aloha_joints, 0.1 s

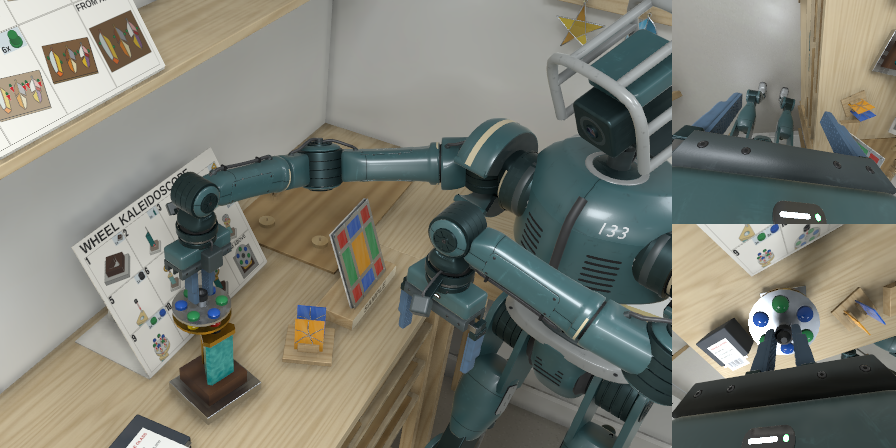R joints 77 51 -58 62 72 -104 91, 549 -443 230, 0 0 -100, -99 -10 0, 22. L joints 103 9 -81 87 -77 102 -99, 415 -31 339, 0 0 -100, 0 -100 0, 110. Torso joints 454. Base. Camera 1119 415 1145, -58 -55 -60, -72 69 6
[1.799, 0.149, -1.408, 1.524, -1.351, 1.773, -1.726, 1.00, 1.337, 0.883, -1.021, 1.080, 1.256, -1.818, 1.583, 0.20, 0.454, 0.000, 0.000, 0.000]

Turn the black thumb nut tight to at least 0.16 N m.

[1.799, 0.148, -1.408, 1.524, -1.351, 1.773, -1.725, 1.00, 1.333, 0.883, -1.014, 1.081, 1.252, -1.820, 1.642, 0.12, 0.454, 0.000, 0.000, 0.000]
